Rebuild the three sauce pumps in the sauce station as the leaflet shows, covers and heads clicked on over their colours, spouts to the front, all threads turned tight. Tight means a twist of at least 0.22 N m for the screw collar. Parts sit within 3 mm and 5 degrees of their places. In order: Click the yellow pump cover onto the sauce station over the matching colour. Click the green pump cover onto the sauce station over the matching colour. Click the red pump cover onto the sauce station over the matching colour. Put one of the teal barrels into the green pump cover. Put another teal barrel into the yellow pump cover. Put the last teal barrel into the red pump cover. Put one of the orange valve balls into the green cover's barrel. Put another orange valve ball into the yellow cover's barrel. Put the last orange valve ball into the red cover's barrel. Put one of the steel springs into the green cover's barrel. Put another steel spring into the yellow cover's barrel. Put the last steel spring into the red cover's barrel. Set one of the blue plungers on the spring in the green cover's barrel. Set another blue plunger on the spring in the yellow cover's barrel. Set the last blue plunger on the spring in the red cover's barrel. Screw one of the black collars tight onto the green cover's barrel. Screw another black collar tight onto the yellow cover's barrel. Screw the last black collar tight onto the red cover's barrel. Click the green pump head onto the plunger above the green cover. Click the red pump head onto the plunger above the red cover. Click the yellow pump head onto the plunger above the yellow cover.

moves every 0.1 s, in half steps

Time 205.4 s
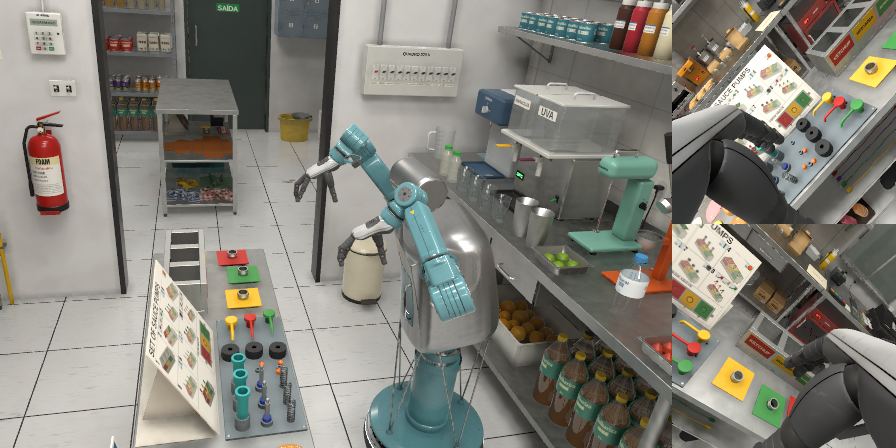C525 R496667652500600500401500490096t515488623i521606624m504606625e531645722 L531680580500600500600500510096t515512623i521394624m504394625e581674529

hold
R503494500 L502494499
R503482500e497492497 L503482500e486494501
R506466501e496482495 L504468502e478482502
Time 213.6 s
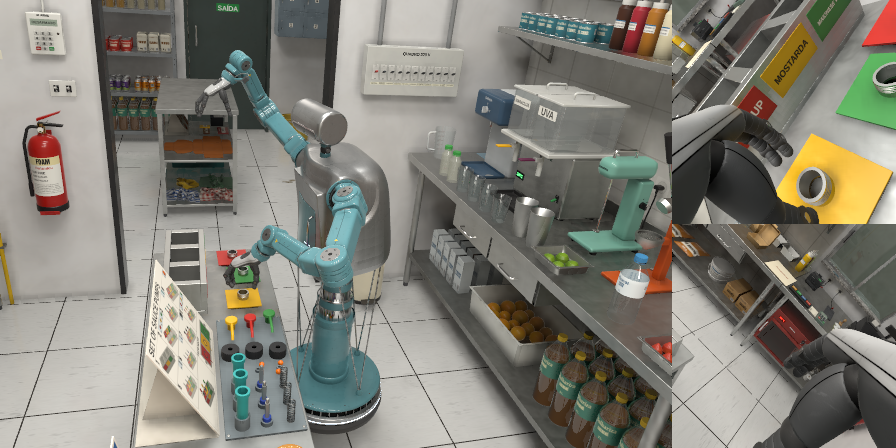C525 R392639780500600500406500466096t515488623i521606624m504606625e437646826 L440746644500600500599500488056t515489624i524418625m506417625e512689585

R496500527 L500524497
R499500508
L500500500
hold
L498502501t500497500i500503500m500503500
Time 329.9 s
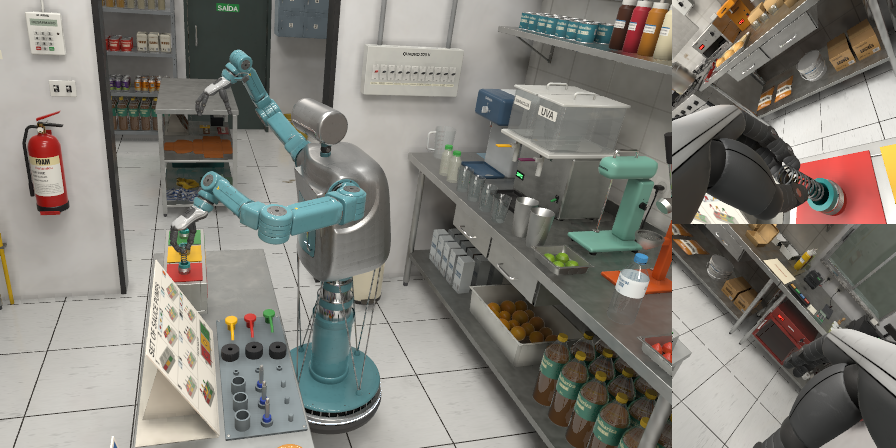C525 R391639782500600500406500466096t515488623i521606624m504606625e439646828 L395710636499600498572502569012t516467624i524438625m506441625e468670606

L503510500
L500512500
L500514500
L500510500t500487496m500506497
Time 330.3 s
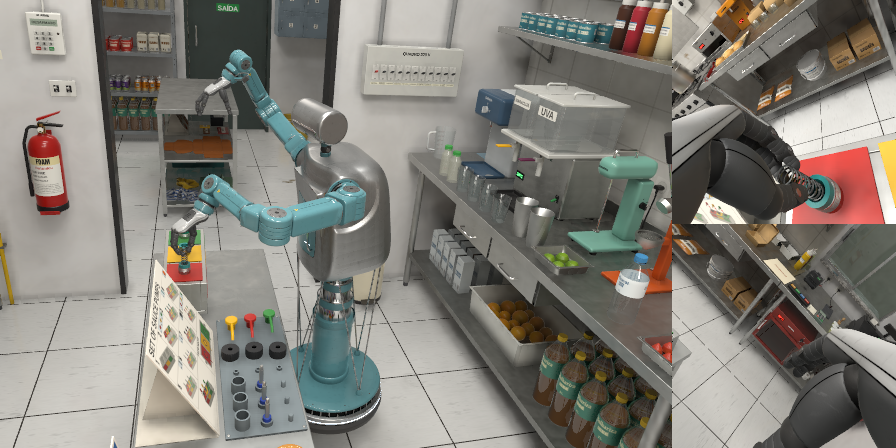C525 R391639782500600500406500466096t515488623i521606624m504606625e439646828 L395713636498600498572503569012t516467624i524438625m506441625e469671605

L500504500
hold
hold
L500518500e500500500
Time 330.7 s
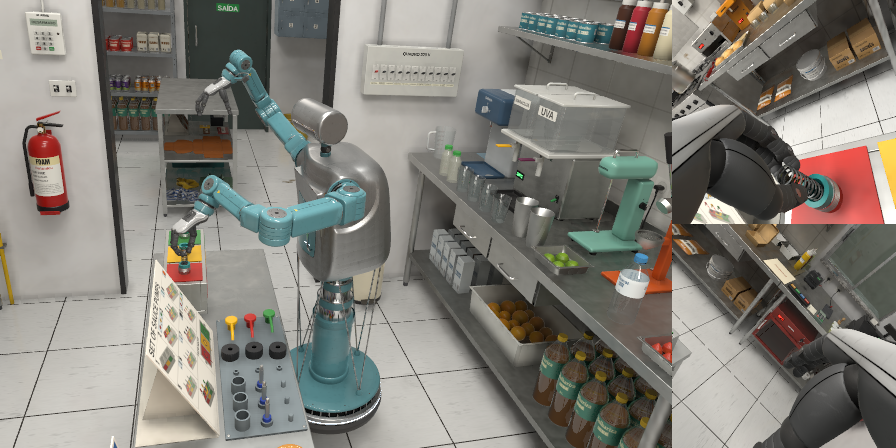C525 R391638782500600500406500466096t515488623i521606624m504606625e439646828 L395713636498600498572503569012t516467624i524438625m506440625e469671605

L500534500
L500536500
L500530500
L500518500
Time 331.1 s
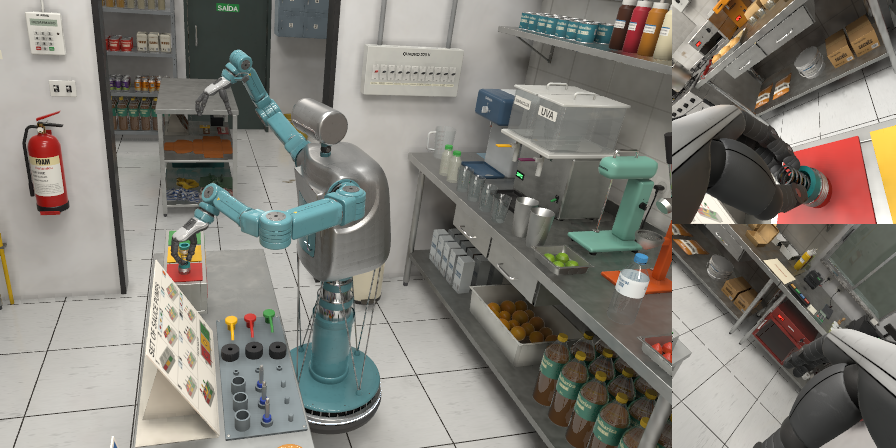C525 R391639782500600500406500466096t515488623i521606624m504606625e439646828 L395720636499600498572502569012t516467624i524438625m506440625e469674605

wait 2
L500498500t500491497i499504499m500505498
Lt500497499i500501499m500502499
L500496500t500501500i500499500m500499500
Lt500501500
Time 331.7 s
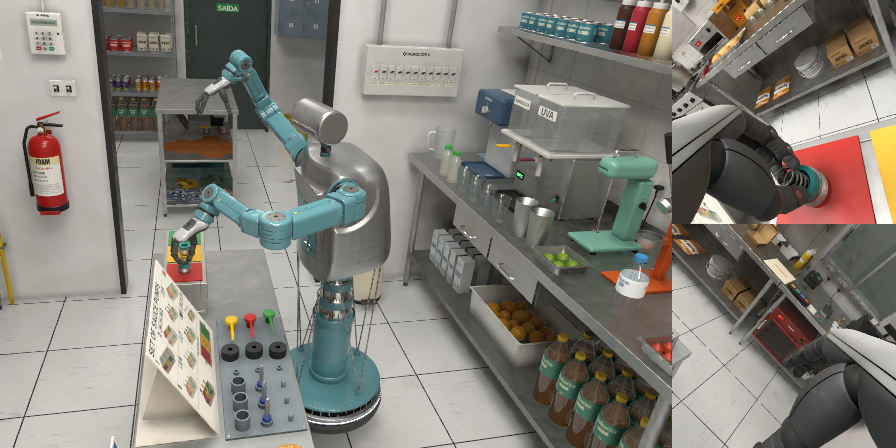C525 R391638782500600500406500466096t515488623i521606624m504606625e439646828 L395720636498600498572503569015t516468624i524437625m506439625e469674605

L500496500t500501500i500498500m500498500
L502494499t500502500i500497500m500498500
L505480493500502500500t500506500i500494500m500493500
L511470485t500509500i500492500m500491500
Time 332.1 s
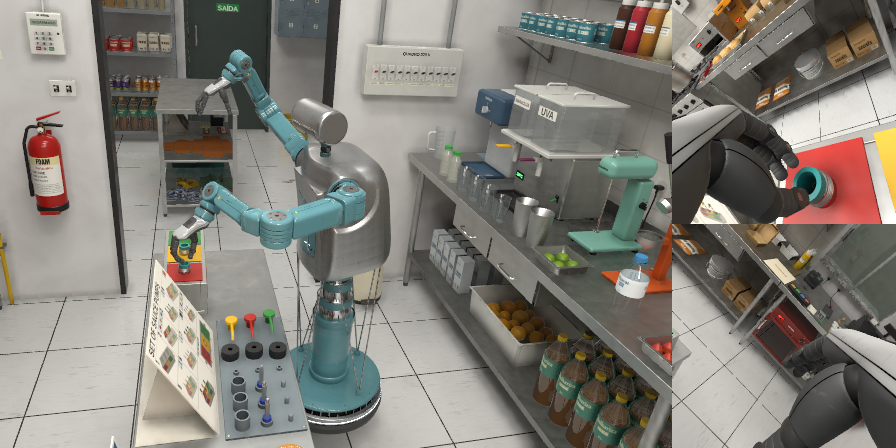C525 R391639782500600500406500466096t515488623i521606624m504606625e439646828 L396717635498600498573503569023t516472624i524433625m506435625e470673605

L528474464500504500500i500495501
L542484444500506500500
L554496427500508500500t499501500
L560506419500508497500e585498443
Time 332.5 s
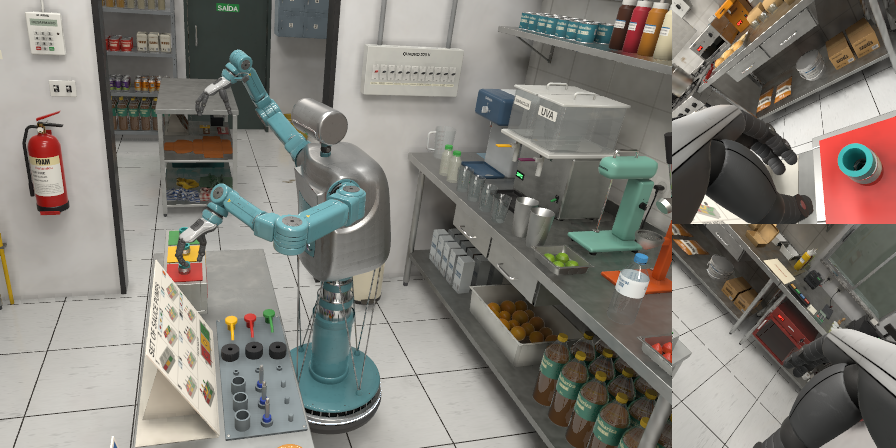C525 R391638782500600500406500466096t515488623i521606624m504606625e439646828 L404714625498600498575503566033t516478624i524429626m506429625e480672595

L563512417500508497500e598498445
L565514415502508499500i500499500
L565514415502508499500
L565518418502508499500
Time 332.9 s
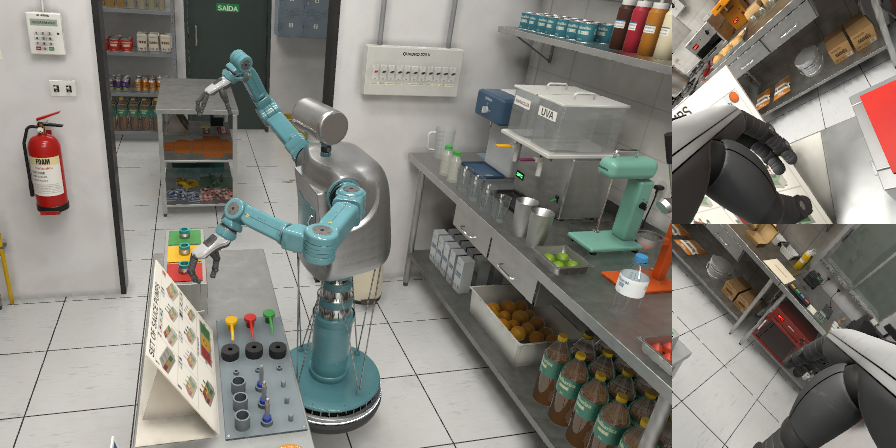C525 R391638782500600500406500466096t515488623i521606624m504606625e439646828 L419717604499600499580502560034t515477624i524429626m506429625e501673585

L562518418500508500500
L563520417500508500500
L563518417500508500500
L563518417502508499500
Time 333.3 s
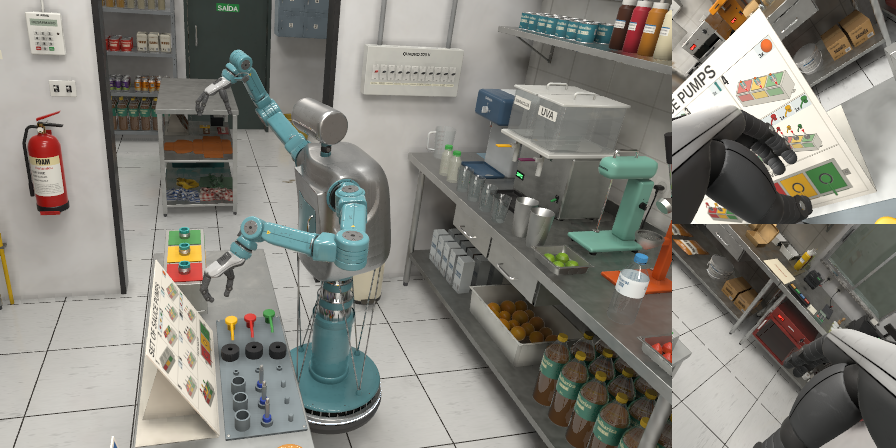C525 R391638782500600500406500466096t515488623i521606624m504606625e439646828 L432721586499600499583502555034t515477624i524428626m506429625e522674582

L563518417502508499500
L563520417500508500500
L563520417500508500500
L563518417500508500500
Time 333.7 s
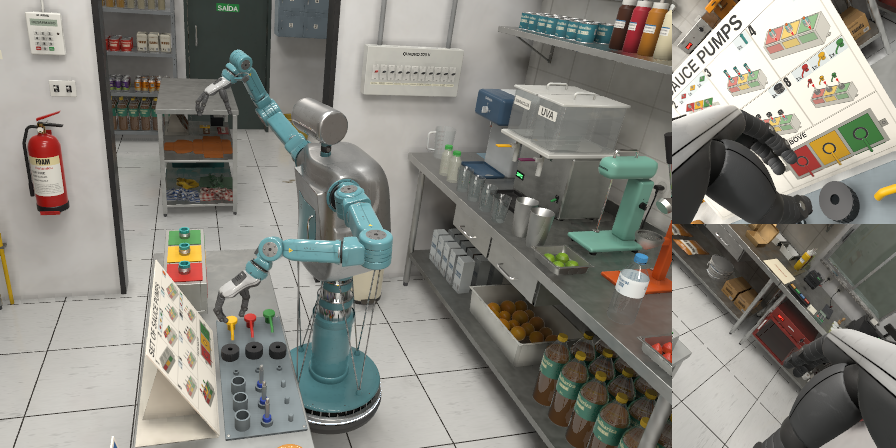C525 R391638782500600500406500466096t515488623i521606624m504606625e439646828 L446726569499600499587501550034t515477624i524428626m506429625e539672584

L563520417502508499500
L563520417502508499500
L563522417500508500500
L562524418499508498500e521502506
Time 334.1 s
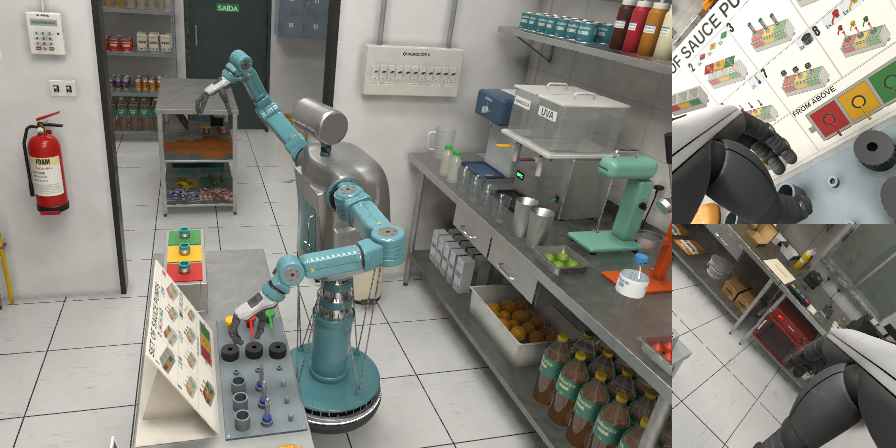C525 R391638782500600500406500466096t515488623i521606624m504606625e439646828 L459730551500600500589500545034t515477624i524428626m506429625e548671586

L555524426499508498500e511504504
L547524438500508500500e503504500
L532524458e499502498
L519526476e495502497
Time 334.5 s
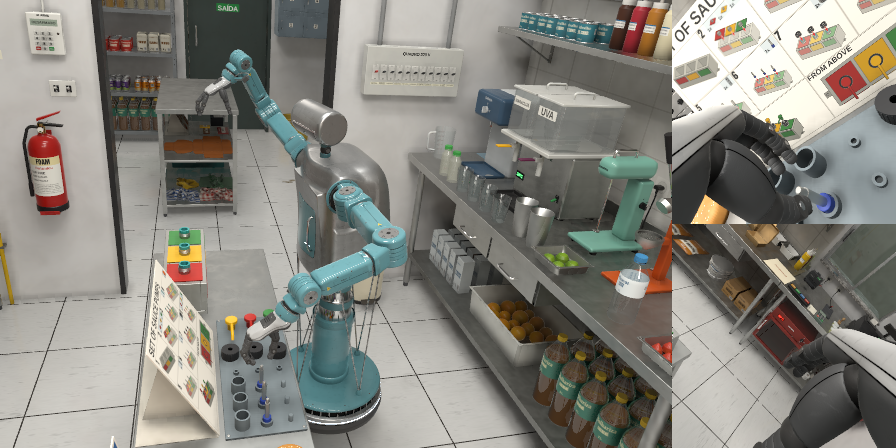C525 R391638782500600500406500466096t515488623i521606624m504606625e439646827 L468735539500600501591500541034t515477624i524428626m506429625e549672586

L507516489499502498500e495502497
Le499502498
hold
hold
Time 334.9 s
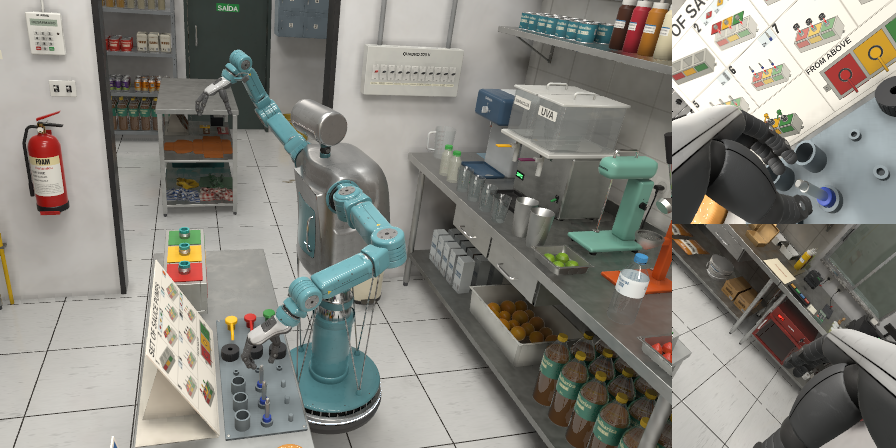C525 R391639782500600500406500466096t515488623i521606624m504606625e439647827 L469737538500600500592500540034t515477624i524428626m506429625e548672586

L500518500t500497500i500505500m500502501
L500538500t500494500i500507500m500504501
L499542498m500504500
L499536498t500495500i500507500m500506500
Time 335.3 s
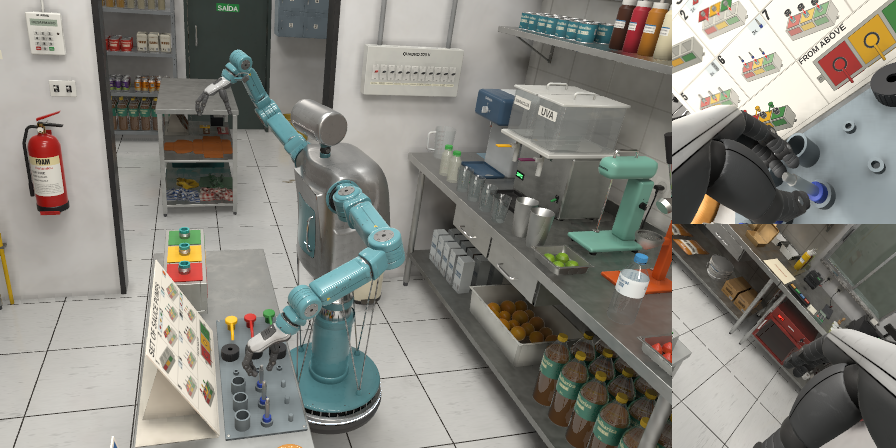C525 R391638782500600500406500466096t515488623i521606624m504606625e439646827 L469743538501600500592499540025t515473624i524434626m506432626e547673586

L498524501t500495500i500507500m500506500
L500514500t500496500i500507500
L500506500t500496500i500507500m500506500
Lt500495500i500507500m500506500
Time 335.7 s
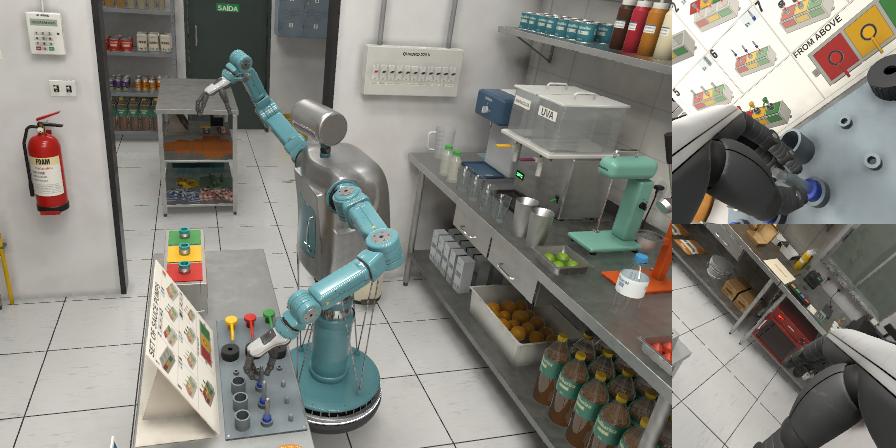C525 R391638782500600500406500466096t515488623i521606624m504606625e439646827 L468746538500600500592500540011t515468625i524443626m506439626e546674585

Lt500495500i500507500m500506500
Lt500495500i499506499m500506500
Lt500500499i499503499m500506500
L500498500t500498499i499503498m500504499
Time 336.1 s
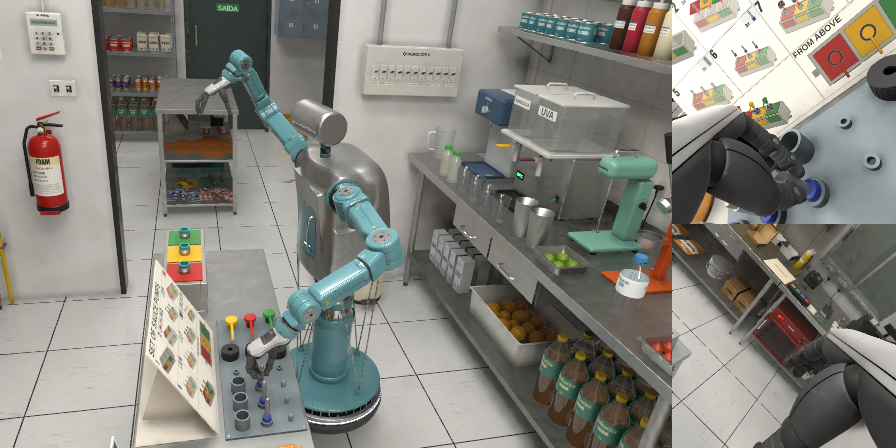C525 R391638782500600500406500466096t515488623i521606624m504606625e439646827 L468746538500600500592500540005t515466625i524447626m506446626e546674585

L500480500t501492498i499506498m500502498
L498460501t501487496i499507498m500502497
L495446509
L486446527t501489497m500504498
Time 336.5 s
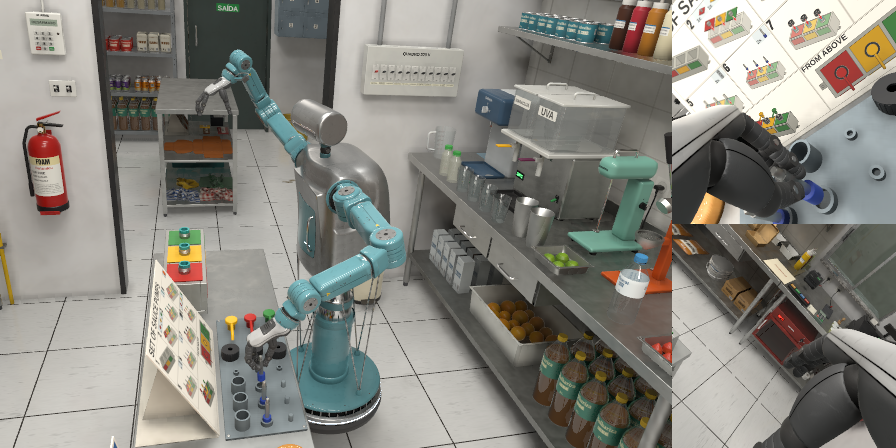C525 R391638782500600500406500466096t515488623i521606624m504606625e439646827 L468738540500600500592500540002t515463624i525449626m506444625e548672586

L471450550t501491498m500505498
L458456571t502491498m500506498
L450464588
L446470594t502489496i497506498m499507497
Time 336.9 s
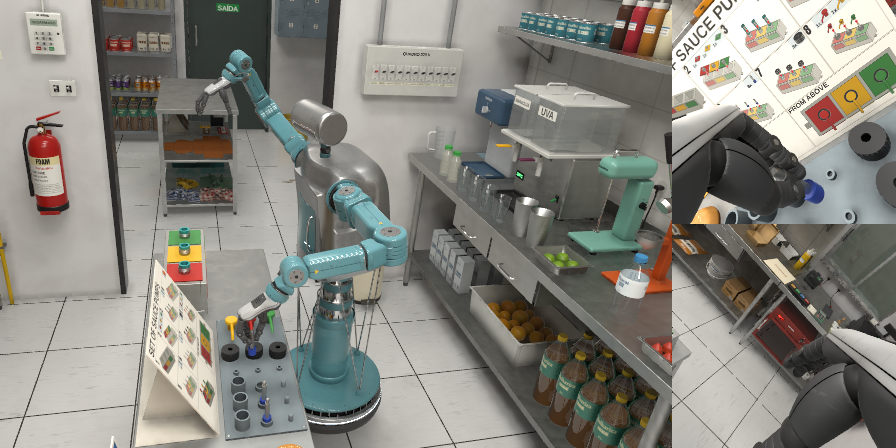C525 R391639782500600500406500466096t515488623i521606624m504606625e439646827 L459729556500600500592500540002t515463625i525449626m507444626e549671587

L445474597t502487496i497507498
L444478598t502487495m499507496
L445480597
L444480598e452506485
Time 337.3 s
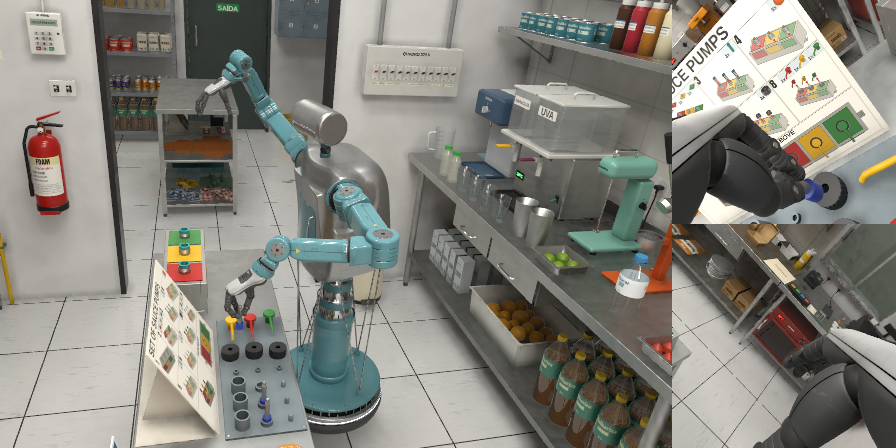C525 R391638782500600500406500466096t515488623i521606624m504606625e439646827 L447724576500600500591500540001t514464624i524450626m506445625e544672585

L444480598m500506497e442502486
L445480597e432500486
L445482597
L442480597
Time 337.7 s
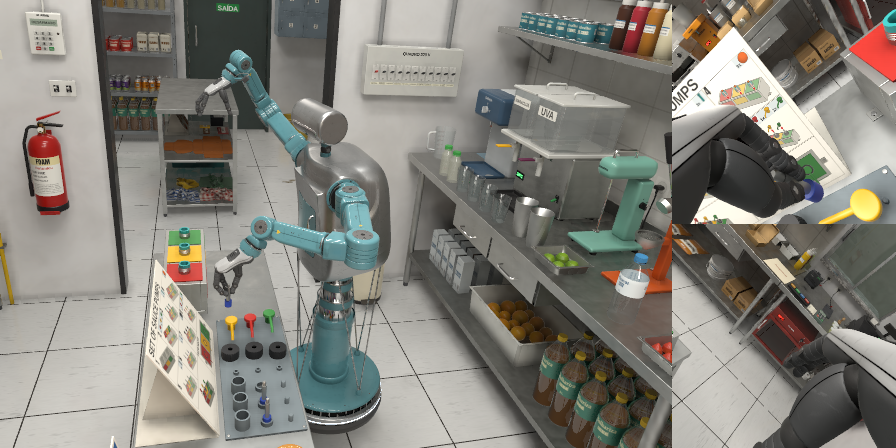C525 R391639782500600500406500466096t515488623i521606624m504606625e439646828 L435720597500600500591500540001t514464624i524450626m506445625e529673582

L444480598
L445478597
L445480597e399494513
L444480598e394490523
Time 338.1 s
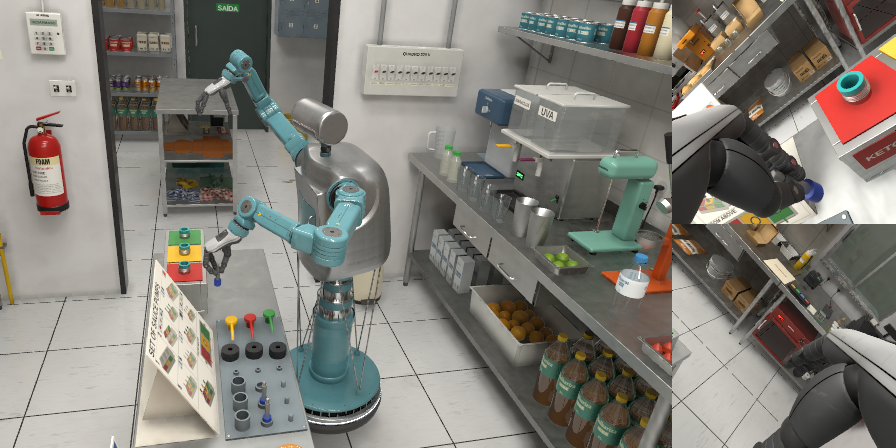C525 R391638782500600500406500466096t515488623i521606624m504606625e439646828 L423716618500600500591500540001t514464624i524450626m506445625e508673584

L444480598e392490532
L445480597e394490541
L445482597e397490551
L445480597e402490557
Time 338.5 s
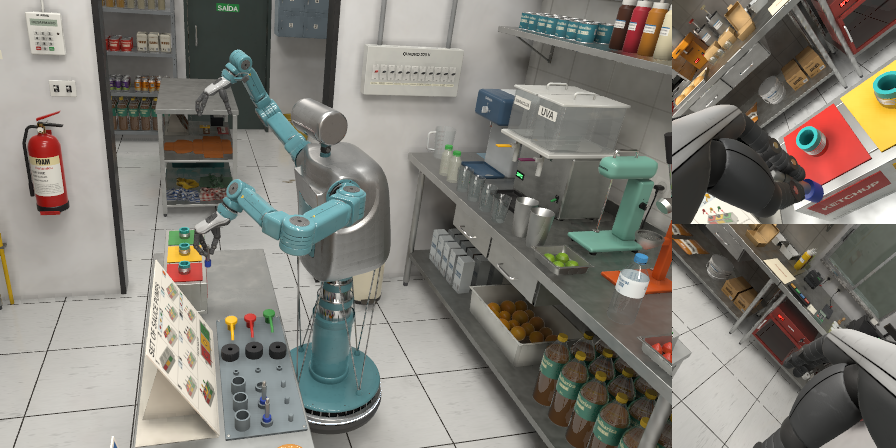C525 R391638782500600500406500466096t515488623i521606624m504606625e439646828 L412711639500600500591500540001t514464624i524450626m506445625e485671592

L445480597e409486565
L445480597e413484574
L444480598e422486578
L444480598e426486587
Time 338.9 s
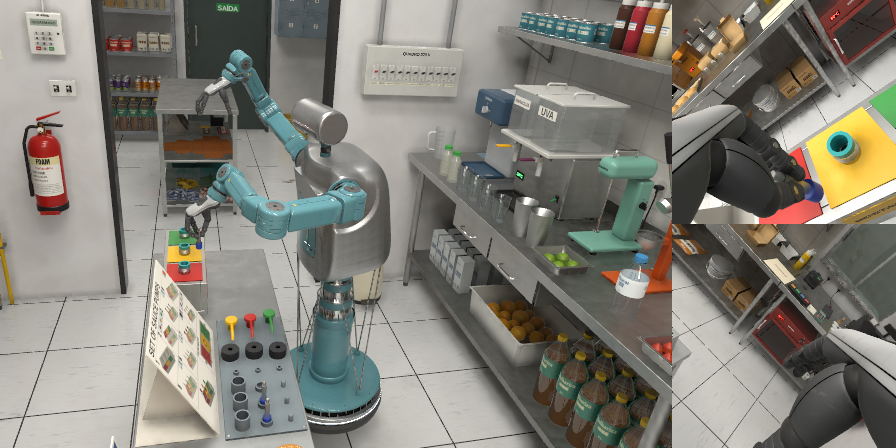C525 R391639782500600500406500466096t515488623i521606624m504606625e439646828 L400707660501600500591499540001t514464624i524450626m506445625e466667608

L444482598e436484589
L445482597
L445486597
L444490596i499505498
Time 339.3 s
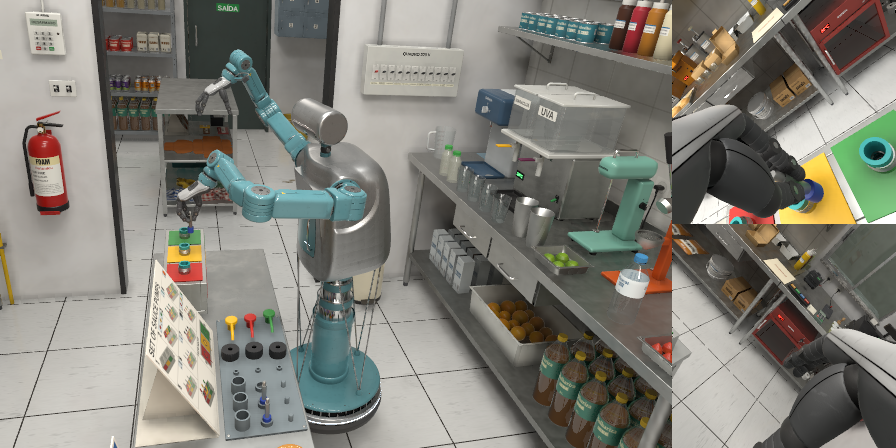C525 R391638782500600500406500466096t515488623i521606624m504606625e439646828 L388704681501600500591499541001t514464624i524450625m506445625e454665629

L447500590e469482601
L456508578e480478589
L468518552e490494560
L482526528t504485495i499502499
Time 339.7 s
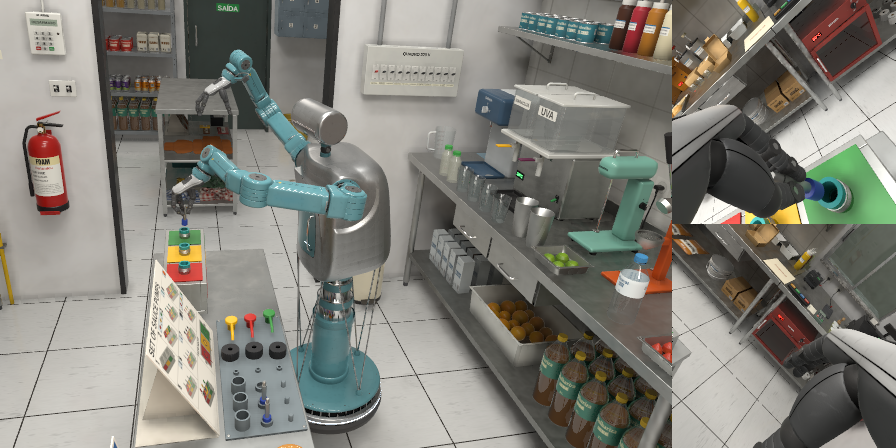C525 R391638782500600500406500466096t515488623i521606624m504606625e439646828 L380706696501600500591499540001t514464624i524452625m506445625e449662648

L492520509
hold
hold
hold
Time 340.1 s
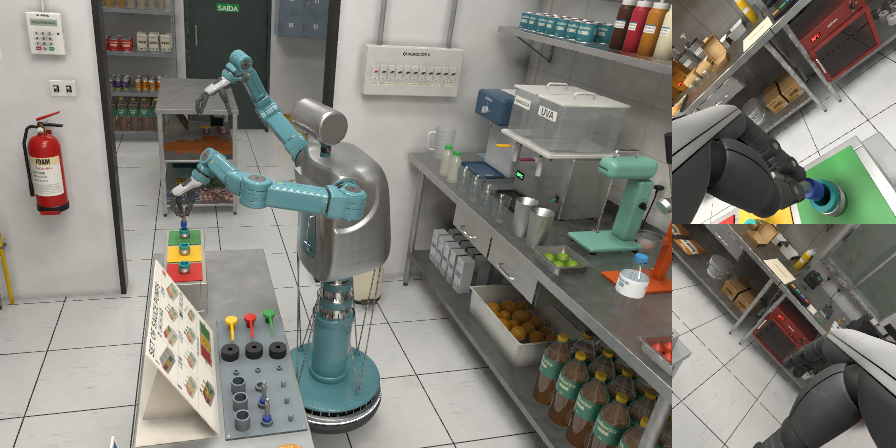C525 R391638782500600500406500466096t515488623i521606624m504606625e439646828 L379708697500600500591500540001t514464624i524451625m506445625e449663649

L497506500498500494500
L494512502497500487500
L497518503
L498524501
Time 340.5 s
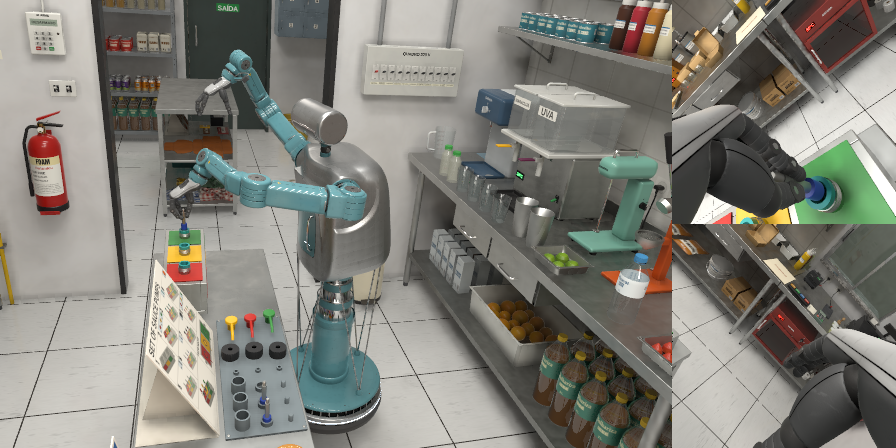C525 R391639782500600500406500466096t515488623i521606624m504606625e439646828 L379711697506600498591495540001t514464624i524451625m506445625e448664653

L500532500
L500532500
L500520500
hold
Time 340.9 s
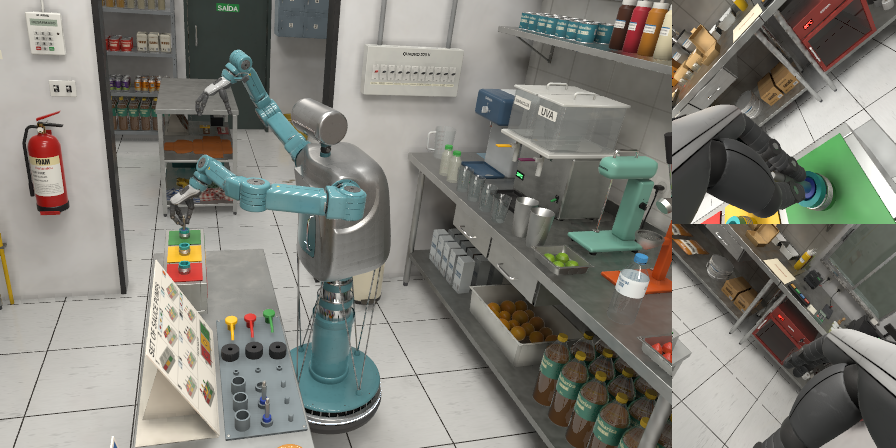C525 R391639782500600500406500466096t515488623i521606624m504606625e439646828 L379716697506600499591495540001t514464624i524451625m506445625e448668652

hold
L500500500
Lt503488497i499502500m500505498
Lt501496499i500501500m500502499
L500498500t500501500i500499500m500499500
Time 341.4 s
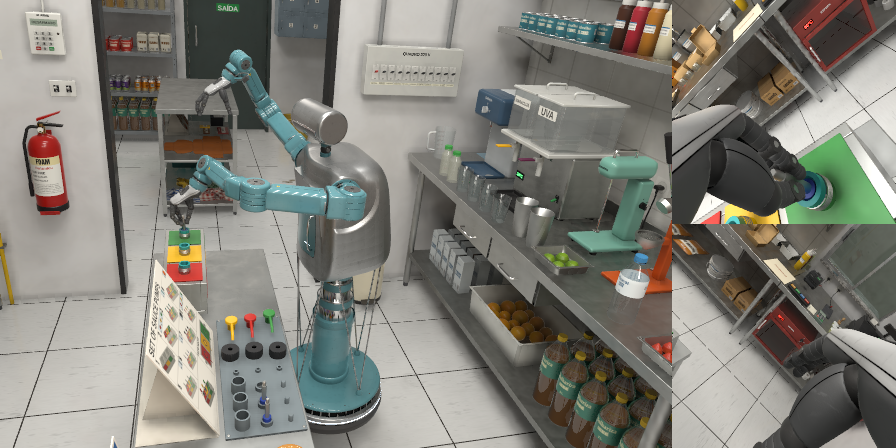C525 R391638782500600500406500466096t515488623i521606624m504606625e439646828 L379716697506600499591495540002t515464624i525450626m506445625e448668652

Lt499502500
L500496500t500503500i499499501m500498500
Lt500503500i500498501m500498500
L502492499t500505500i500494501m500494500
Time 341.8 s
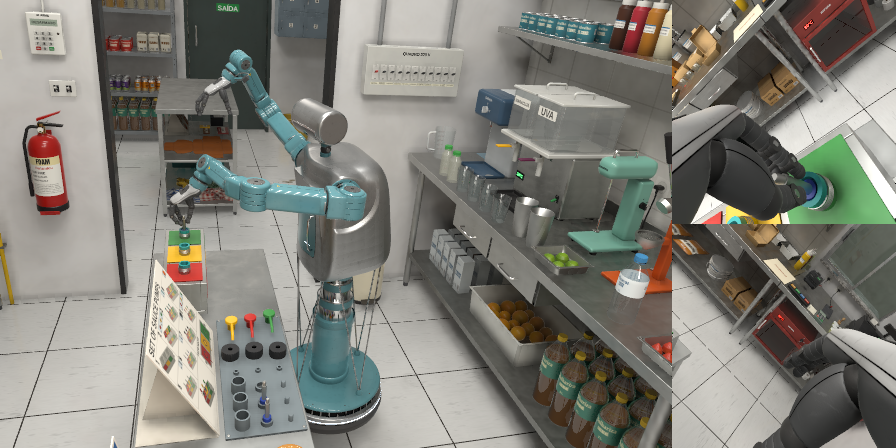C525 R391638782500600500406500466096t515488623i521606624m504606625e439646828 L379716697506600499591495540008t514468624i525448626m506442625e448667652

L506480492t500510500i499487500m500489500
L510468481500498500500t501512500i499481500m500486500
L522470458t501508500i500484499m500491500
L536480434500496500500t501503500i500491499e514484423
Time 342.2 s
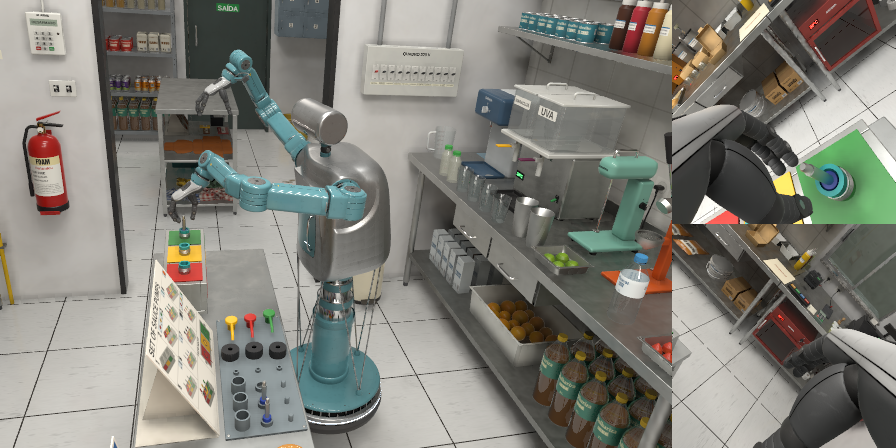C525 R391639782500600500406500466096t515488623i521606624m504606625e439646828 L383710691505600499591496541034t515478625i524430626m506429625e449665646

L545494413500494500500e523488406
L550502407500494500500
L553506404500494500500
L552510403
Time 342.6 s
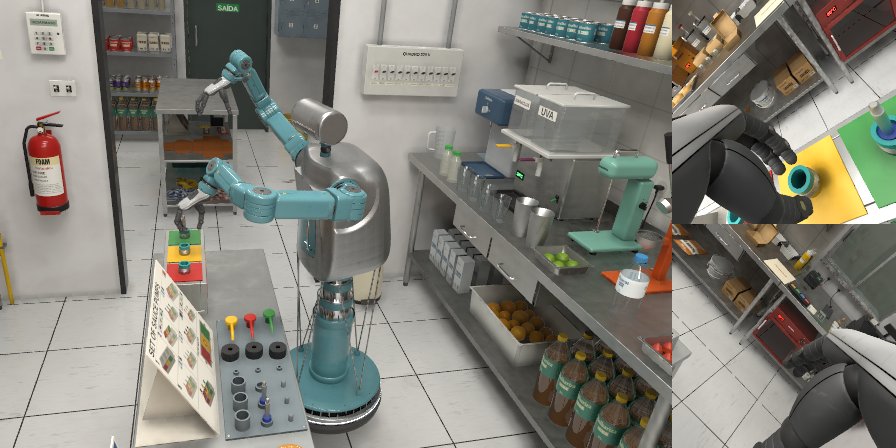C525 R391639782500600500406500466096t515488623i521606624m504606625e439646828 L392710673504600499589497545034t515478625i524429625m506429625e455664625

L552514403500494497500e553506410
L552516403502494499500e559504415
L553514404500494500500
L553514404500494500500
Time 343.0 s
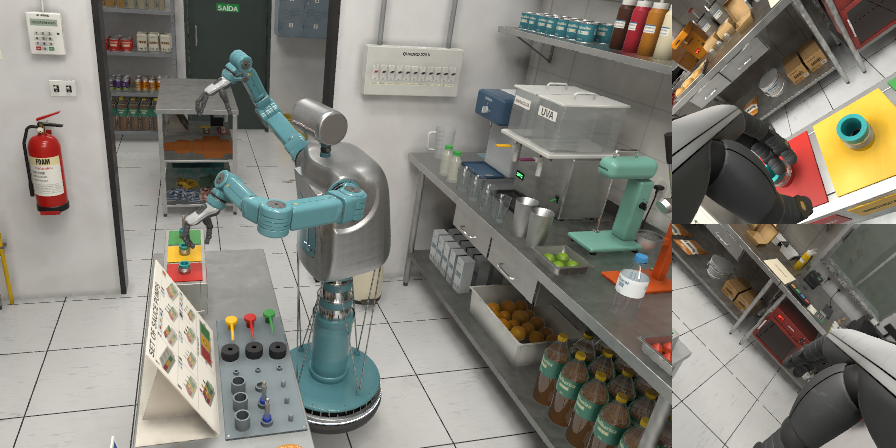C525 R391638782500600500406500466096t515488623i521606624m504606625e439646828 L404713650504600500587497549034t515478625i524429625m506429625e468666606

L552514405499494498500
L552514405499494498500
L552514405500496500500e587508441
L550514404500494500500e590504449
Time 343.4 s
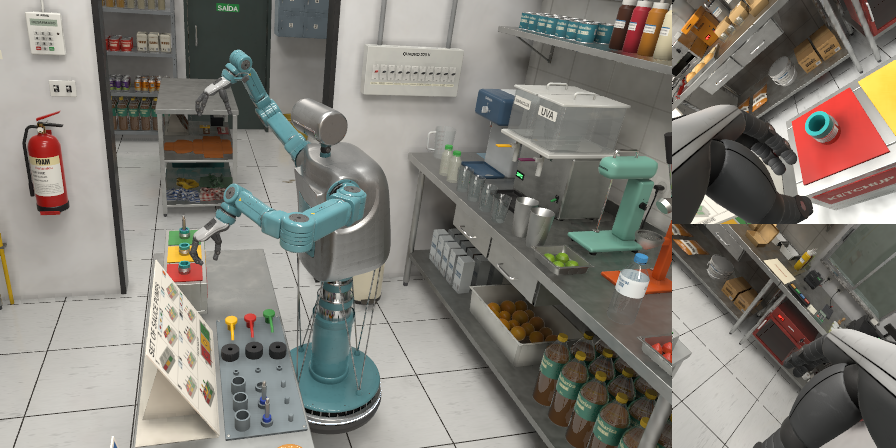C525 R391639782500600500406500466096t515488623i521606624m504606625e439646828 L415716630503600500585497552034t515478625i524429625m506429625e485668592

L550514404500494500500e594506456
L552516405500494500500e596508462
L552516405500494500500
L552514405500494500500
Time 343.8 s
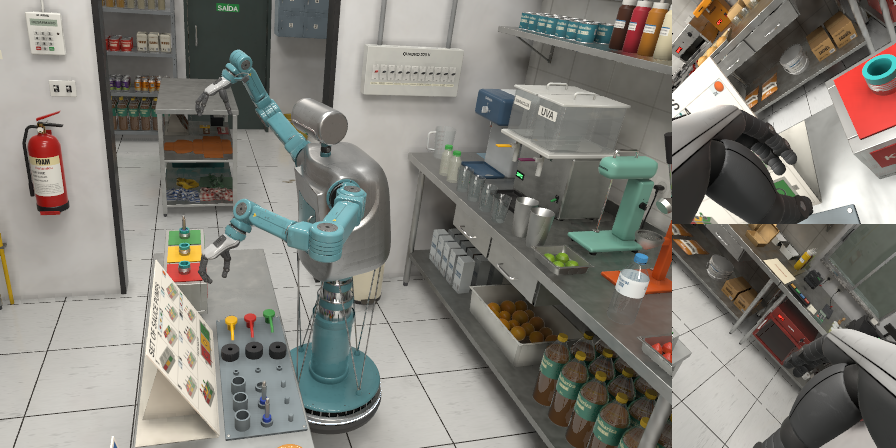C525 R391639782500600500406500466096t515488623i521606624m504606625e439646828 L426720609503600500583497556034t515478625i524429625m506429625e505670584

L552512405498496501500
L552514405498496501500
L552514405500494500500
L552514405501494502500
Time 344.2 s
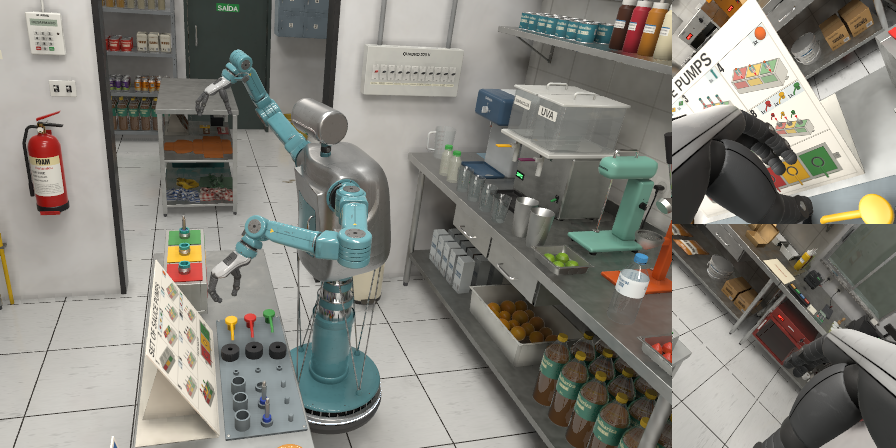C525 R391638782500600500406500466096t515488623i521606624m504606625e439646828 L437722589503600500581498559034t515478625i524429625m506429625e524672582

L552514403501494502500
L553514404500494500500
L552514405498494501500
L552514405498494501500
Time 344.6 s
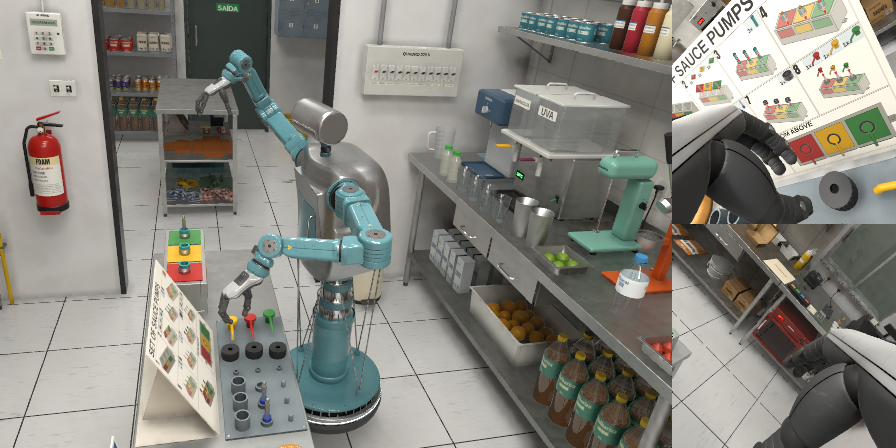C525 R391638782500600500406500466096t515488623i521606624m504606625e439646828 L447725571502600500579498562034t515478625i524429625m506429625e539672583

L550514404498494501500
L552514405500494500500
L552516405500494500500
L552516405498494501500
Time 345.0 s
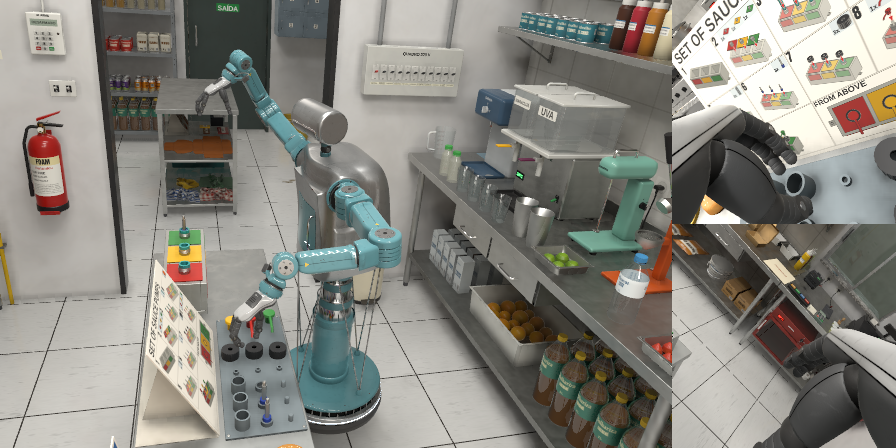C525 R391638782500600500406500466096t515488623i521606624m504606625e439646828 L459729548501600501576499565034t515478625i524429625m506429625e545672585

L552518405498494501500
L552518405498494501500
L546520415498494501500
L541522427
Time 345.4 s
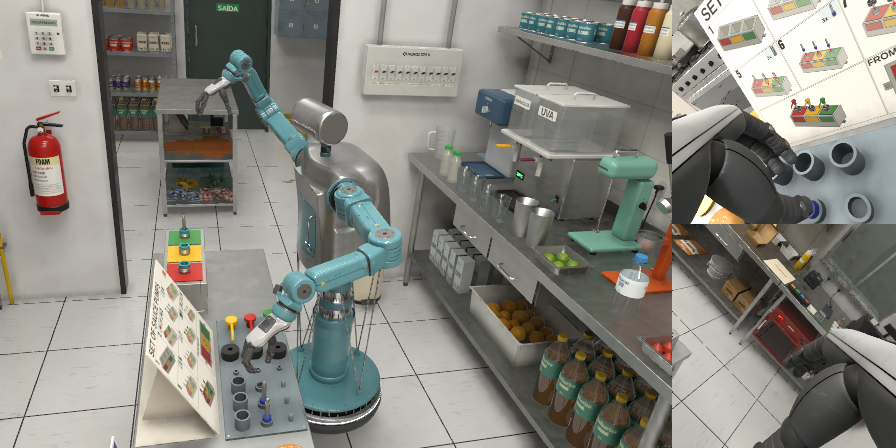C525 R391638782500600500406500466096t515488623i521606624m504606625e439646828 L469733529500600500573499568034t515478625i524429625m506429625e546672585

L528524449498498501500
L514524470498498501500
L505516488500498500500
hold
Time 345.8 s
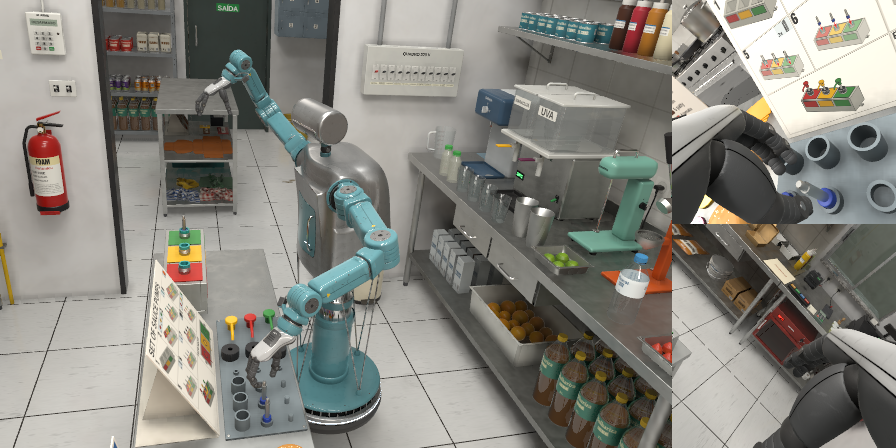C525 R391639782500600500406500466096t515488623i521606624m504606625e439646828 L472737523500600500572500569034t515478625i524429625m506429625e544673585

hold
L500500500
L500502500t500496500i500503500m500503500
L501518502t500494500i500505500m500505500
L501536502t500494500i500505500m500505500
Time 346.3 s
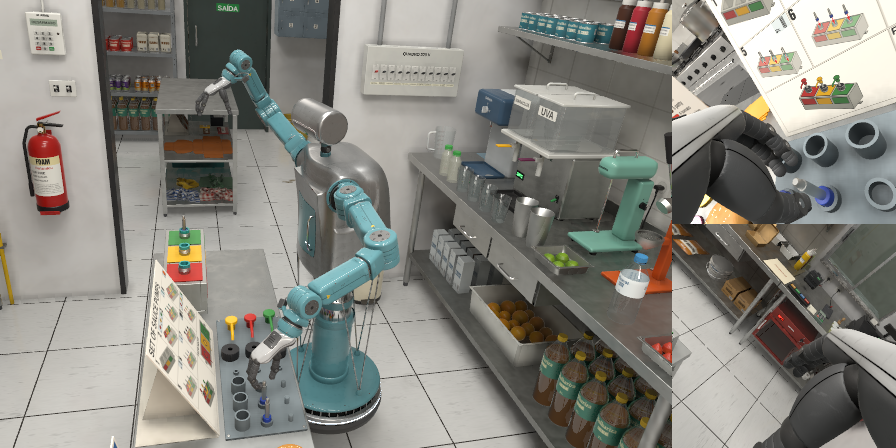C525 R391638782500600500406500466096t515488623i521606624m504606625e439646828 L472739523500600500572500569027t515474625i524432625m506432625e544673585

L500540500t500495500i500505500m500505500
L498534501t500495500i500505500m500505500
L500524500t500496500i500505500m500505500
L500514500t500496500i500505500m500505500
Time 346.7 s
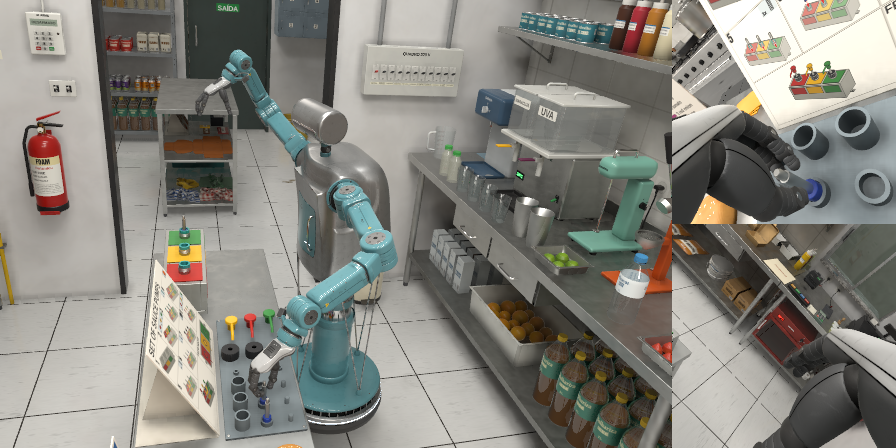C525 R391638782500600500406500466096t515488623i521606624m504606625e439646828 L472746523500600500572500569016t515469625i524438626m506438626e542674584

L500506500t500495500i500506500m500505500
Lt500495500i500506500m500505500
Lt500495500i500506500m500505500
Lt500495500i500506500m500505500
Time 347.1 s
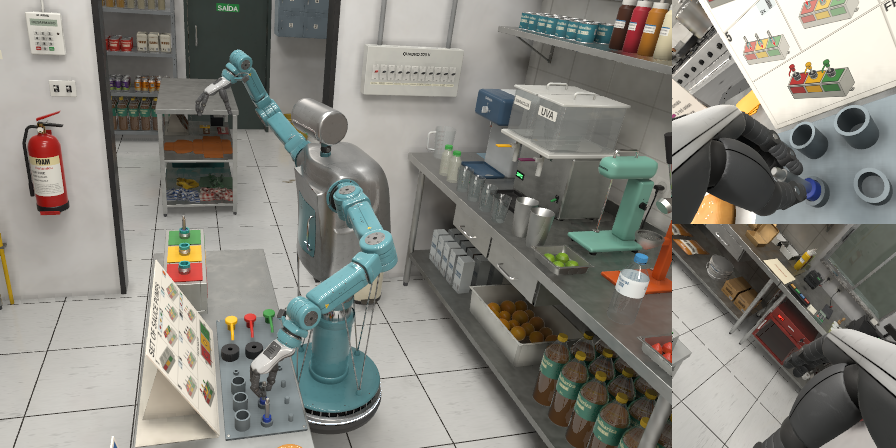C525 R391638782500600500406500466096t515488623i521606624m504606625e439646828 L472746523500600500572500569006t515465625i524444626m506444626e541675584

Lt500500499i500501500m500506500
L500498500t500496499i499503499m500502499
L500482500t501490497i498504498m500503498
L498460501t501485496i498506498m500503497
